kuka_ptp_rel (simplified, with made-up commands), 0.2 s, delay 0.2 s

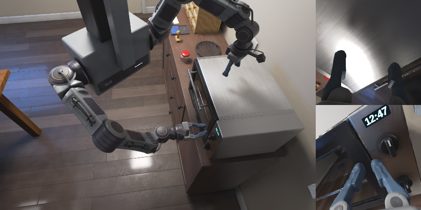R joints 84 4 38 83 -53 27 -77, 454 108 979, 58 81 0, 79 -57 -23, 11. L joints 156 -3 -33 103 -28 -55 -7, 377 344 1122, 0 0 -100, 0 -100 0, 72. Torso joints 601. Base. Camera 606 -291 1712, -42 38 -82, 68 74 0

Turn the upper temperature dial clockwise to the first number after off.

R: PTP_REL {A1 0.55, A2 -0.51, A3 0.97, A4 -4.54, A5 3.05, A6 -2.28, A7 4.99}
R: GRIP(47.0)
L: PTP_REL {A1 0.02, A2 -0.02, A3 -0.03, A4 0.06, A5 0.00, A6 0.01, A7 -0.04}
